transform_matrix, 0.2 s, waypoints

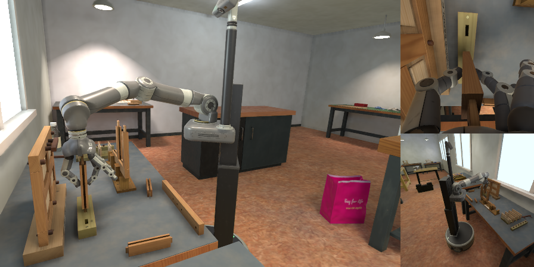R 484 593 165, -3 -2 -100, -84 -55 4, 17, tips 0 -21 175, 30 113 167, 0 19 177, -30 112 167. Base. Camera -32 1397 567, 8 -97 -22, -99 -9 5
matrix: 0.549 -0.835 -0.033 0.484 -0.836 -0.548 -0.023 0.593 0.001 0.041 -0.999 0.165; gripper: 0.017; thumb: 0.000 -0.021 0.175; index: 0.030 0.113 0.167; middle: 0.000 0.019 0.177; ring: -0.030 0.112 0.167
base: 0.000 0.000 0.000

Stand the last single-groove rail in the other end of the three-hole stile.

matrix: 0.542 -0.840 -0.033 0.483 -0.841 -0.541 -0.023 0.589 0.002 0.041 -0.999 0.189; gripper: 0.002; thumb: 0.000 -0.001 0.167; index: 0.030 0.106 0.171; middle: 0.000 -0.011 0.163; ring: -0.030 0.105 0.172
